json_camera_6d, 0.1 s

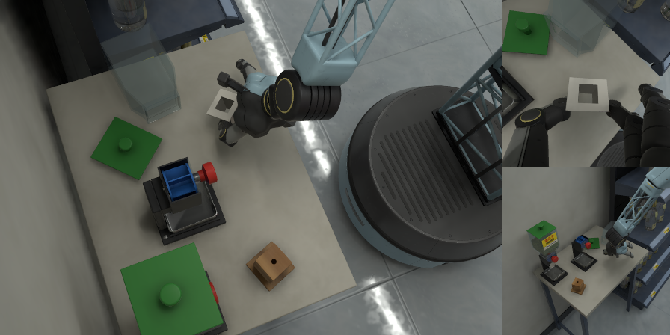R -38 -111 1099, -45 1 89, 44 -87 23, 28, tips 0 -27 175, 30 99 175, 0 25 177, -30 94 177. Camera 1075, 8 -32 -94
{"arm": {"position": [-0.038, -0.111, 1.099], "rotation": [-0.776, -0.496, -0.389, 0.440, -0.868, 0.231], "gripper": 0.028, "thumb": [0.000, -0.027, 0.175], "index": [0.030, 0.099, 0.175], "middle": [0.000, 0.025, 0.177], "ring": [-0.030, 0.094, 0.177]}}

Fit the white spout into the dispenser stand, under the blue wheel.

{"arm": {"position": [-0.038, -0.074, 1.079], "rotation": [-0.827, -0.294, -0.479, 0.170, -0.943, 0.286], "gripper": 0.013, "thumb": [0.000, 0.003, 0.162], "index": [0.030, 0.099, 0.175], "middle": [0.000, -0.020, 0.153], "ring": [-0.030, 0.095, 0.177]}}
